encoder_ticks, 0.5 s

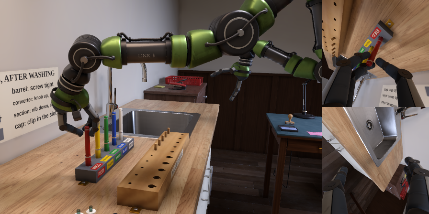R joints 20 -22 137 0 -109 2, 393 -339 201, 67 -27 -70, 64 -27 72, 126, tips 0 -75 146, 12 74 147, -12 74 147. L joints 22 42 46 17 -59 -163, 718 381 142, 3 -50 -87, 81 52 -27, 5, tips 0 9 144, 12 -20 149, -12 -7 144. Torso joints 830. Base. Camera 306 1035 365, 27 -94 -20, -96 -28 2
2279,1796,3603,2049,813,2070,126,0,-75,146,12,74,147,-12,74,147,2303,2521,2573,2245,1381,196,5,0,9,144,12,-20,149,-12,-7,144,830,0,0,2048

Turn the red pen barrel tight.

2279,1796,3604,2049,813,2069,126,0,-75,146,12,74,147,-12,74,147,2299,2465,2752,2225,1264,238,52,0,33,146,12,-34,147,-12,-34,146,830,0,0,2048
